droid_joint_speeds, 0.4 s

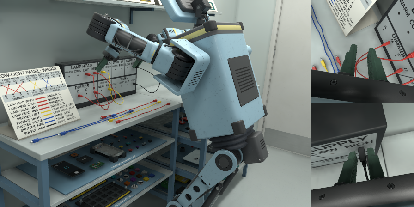R joints 135 41 -114 95 72 -58 -118, 657 -238 1045, 61 -1 -79, 0 -100 1, 21. L joints 139 28 -108 105 80 -103 -54, 533 211 1089, 36 51 -78, 82 -57 0, 21. Torso joints 436. Base. Camera -549 1256 1338, 55 -79 -27, -81 -58 5

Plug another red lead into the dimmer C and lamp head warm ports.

[0.02, 0.01, 0.01, 0.02, 0.00, 0.00, 0.00, 0.81, 0.01, -0.01, -0.03, 0.00, 0.03, 0.00, 0.06, 0.68, -0.001, 0.000, 0.000, 0.000]
